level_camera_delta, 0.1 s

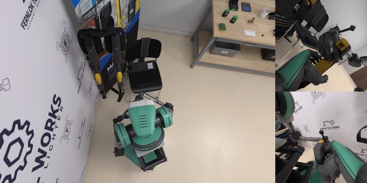R 80 1798 429, 10 53 -84, -98 -10 -18, 22, tips 15 20 124, 22 56 126, 4 57 125, -13 54 122, -28 53 110. L 87 1862 431, 99 9 -6, -5 -1 -100, 53, tips 15 -13 124, 21 -81 125, 4 -81 125, -13 -82 122, -27 -84 109. Base. Camera 2409, 7 93 35, 100 -7 0

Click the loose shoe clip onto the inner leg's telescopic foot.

R500499500500500500485t501542484i498478490m500489494r501494497l500500500 L504501500500500500490t500495500i500505500m500505500r500505500l500506500 B500500500
